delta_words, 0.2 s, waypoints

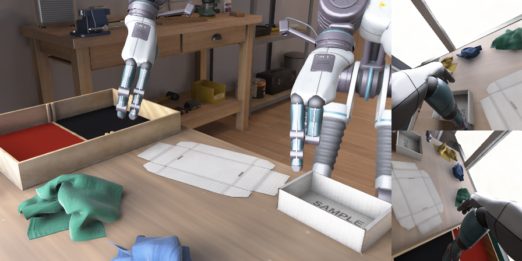R -133 262 849, -21 96 17, -6 16 -98, 119, tips 21 -14 152, 30 130 154, 6 130 155. L 192 284 627, 0 100 0, 40 0 92, 83, tips 22 14 152, 22 -126 154, 8 -54 93. Camera 401, 0 38 93, 100 0 0

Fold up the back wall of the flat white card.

R right 29 down 11 near 6 tipaway 6 ccw 15 tipright 3t500500500 L right 0 open 1t500500500i500496498m500500501
